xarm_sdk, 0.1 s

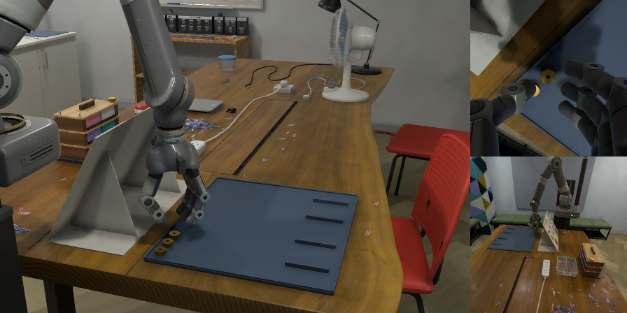R 211 -320 69, 0 0 -100, 70 -71 0, 31, tips 0 -29 176, 30 26 178, 0 26 178, -30 26 178. Base. Camera -765 -787 609, 89 30 -35, 32 -95 0
arm.set_servo_cartesian([211.2, -320.2, 68.8, -180.0, -0.1, 44.4])
arm.set_gripper_position(175)
arm.move_thumb(0.0, -28.7, 175.6)
arm.move_index(30.3, 25.9, 178.0)
arm.move_middle(0.0, 25.9, 178.3)
arm.move_ring(-30.3, 25.7, 177.6)
base.move(0.0, 0.0, 0.0)

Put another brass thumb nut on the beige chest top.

arm.set_servo_cartesian([212.2, -319.8, 51.3, -180.0, -0.1, 44.4])
arm.set_gripper_position(178)
arm.move_thumb(0.0, -29.0, 175.5)
arm.move_index(30.3, 25.3, 177.8)
arm.move_middle(0.0, 25.6, 178.2)
arm.move_ring(-30.3, 25.4, 178.5)
base.move(0.1, 0.1, 0.0)
